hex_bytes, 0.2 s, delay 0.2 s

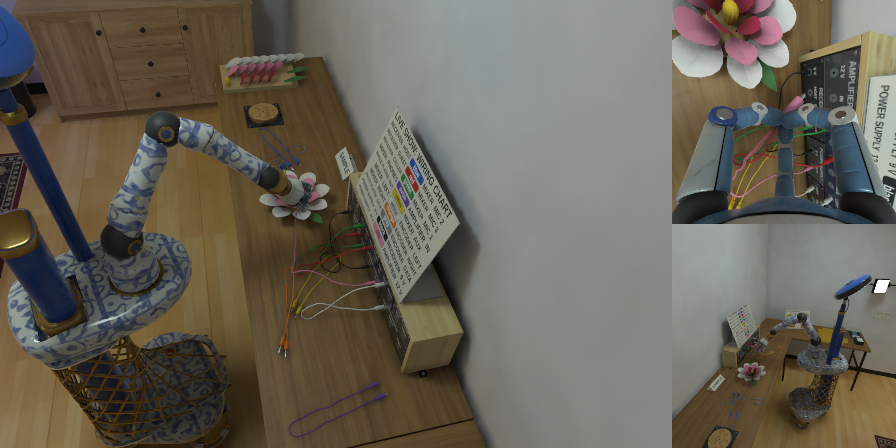R -41 1233 1230, 43 79 43, 89 -29 -36, 0, tips 0 -9 133, 6 3 130, -7 6 134. Base. Camera 1430, 4 74 67, 100 -5 0

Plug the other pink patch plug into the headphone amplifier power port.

87C7EB8C170377695CFFF80080080080080080080D7F4801800800800
